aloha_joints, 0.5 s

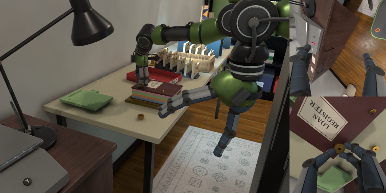R joints 27 -7 88 -29 -53 -129, 396 -408 894, -1 1 -100, -41 91 1, 13, tips 0 -14 144, 12 23 148, -12 9 144. L joints -14 -49 136 1 -91 14, 234 220 1026, 59 -1 -81, -81 0 -59, 126, tips 0 75 145, 12 -74 147, -12 -74 147. Torso joints 838. Base. Camera 306 674 1286, 6 -92 -39, -100 -8 3
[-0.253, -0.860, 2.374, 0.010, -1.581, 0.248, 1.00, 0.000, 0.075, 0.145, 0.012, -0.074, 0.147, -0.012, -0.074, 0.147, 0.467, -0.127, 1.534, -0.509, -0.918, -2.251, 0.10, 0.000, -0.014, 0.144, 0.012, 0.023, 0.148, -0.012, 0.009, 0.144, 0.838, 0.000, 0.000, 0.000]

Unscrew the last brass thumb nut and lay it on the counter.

[-0.259, -0.861, 2.375, 0.010, -1.581, 0.254, 1.00, 0.000, 0.075, 0.145, 0.012, -0.074, 0.147, -0.012, -0.074, 0.147, 0.464, -0.125, 1.530, -0.557, -0.959, -2.140, 0.24, 0.000, -0.024, 0.145, 0.012, 0.029, 0.147, -0.012, 0.024, 0.146, 0.838, 0.000, 0.000, -0.001]
